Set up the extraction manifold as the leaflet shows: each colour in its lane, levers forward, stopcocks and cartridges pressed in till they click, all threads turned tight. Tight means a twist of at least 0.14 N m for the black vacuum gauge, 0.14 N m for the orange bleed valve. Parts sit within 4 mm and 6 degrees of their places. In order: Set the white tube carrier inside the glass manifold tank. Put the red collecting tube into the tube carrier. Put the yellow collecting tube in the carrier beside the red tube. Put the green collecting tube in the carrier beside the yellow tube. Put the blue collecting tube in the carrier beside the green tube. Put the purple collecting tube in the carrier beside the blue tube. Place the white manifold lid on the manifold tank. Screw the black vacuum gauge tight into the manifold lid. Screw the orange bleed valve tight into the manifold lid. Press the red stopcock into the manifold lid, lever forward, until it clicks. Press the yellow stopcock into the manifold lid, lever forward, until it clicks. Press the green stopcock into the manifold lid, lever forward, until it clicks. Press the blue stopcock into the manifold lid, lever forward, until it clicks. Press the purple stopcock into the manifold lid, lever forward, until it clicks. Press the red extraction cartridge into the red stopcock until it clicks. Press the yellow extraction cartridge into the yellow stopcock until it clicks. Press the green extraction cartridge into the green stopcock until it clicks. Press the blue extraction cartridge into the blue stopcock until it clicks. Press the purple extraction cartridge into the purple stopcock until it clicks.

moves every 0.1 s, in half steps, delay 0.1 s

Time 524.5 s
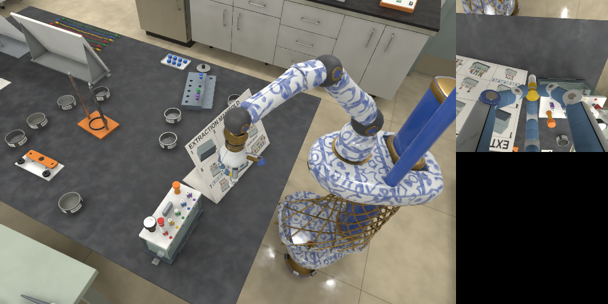C551 R505711393501600500420500440015t500485646i514508646m487507646e570638437

B537532493
B535530493
B533528494
B531527494
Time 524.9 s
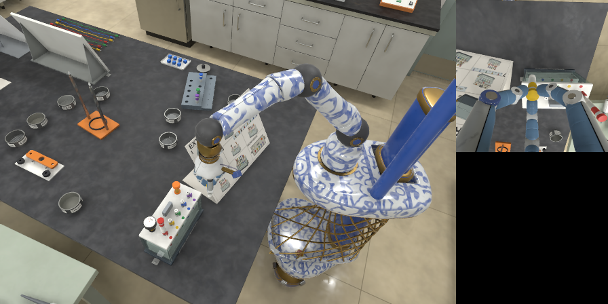C551 R488711383500600500418500442015t500485646i514508646m487507646e554638426

B528524495
B525522495
B522519496
B519516496
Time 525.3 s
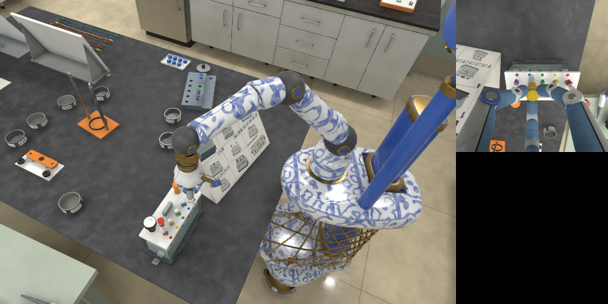C551 R475711376501600500418500443015t500485646i514508646m487507646e542638418

Rt501515492m520491487 B515513497
B512511498
B509508499
B506505499
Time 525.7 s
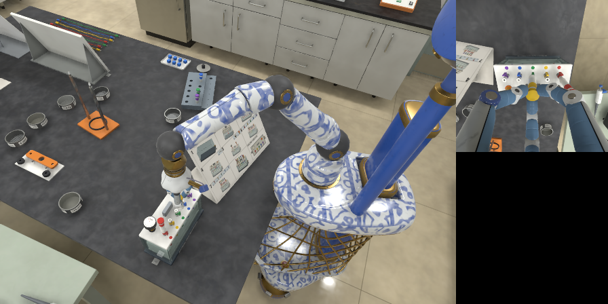C551 R468711372501600500417500444014t500485646i514508646m488507646e536638414

hold
hold
hold
R485500487
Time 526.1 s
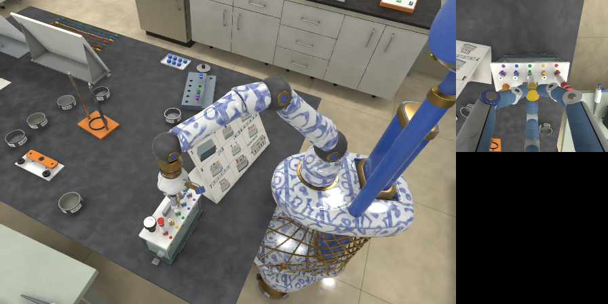C551 R467711372501600500417500444014t500485646i514508646m488508646e536638414

R470502474
R467512470
R475520477
R487516486
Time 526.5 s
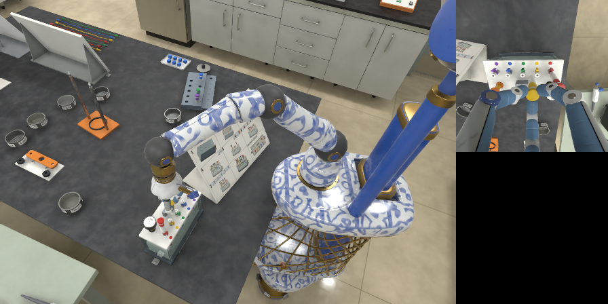C551 R461713367501600500417501444014t500485646i514508646m488508646e530645409

R495506495t501515492m520491488
Rt501515492
Rt501515492
Rt501515492
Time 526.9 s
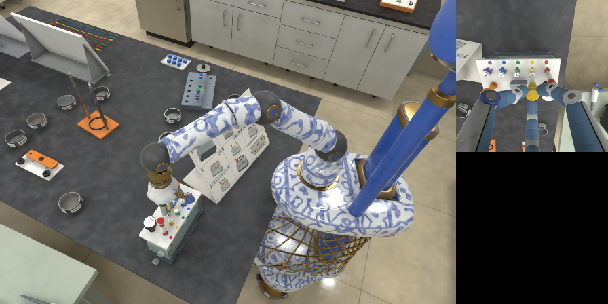C551 R460714366501600500417501444014t500485646i514508646m488508646e529646408

R500506502498500500500t501515492
R498512502t501515492
R498514502498498500500t501515492
R500514500t501515492m519490488
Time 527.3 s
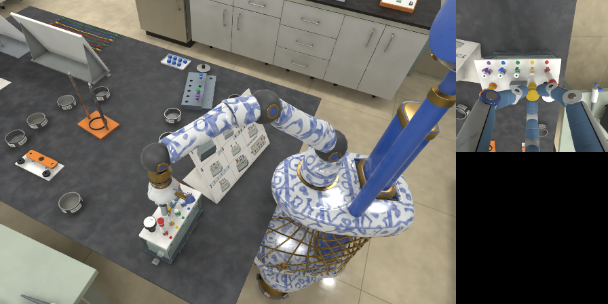C551 R460716366500600499417500444014t500485646i514508646m488508646e529646409

R500514500t501515492
R500516500t501515492
R500520500t501515492
R500524500t501515492m519491489
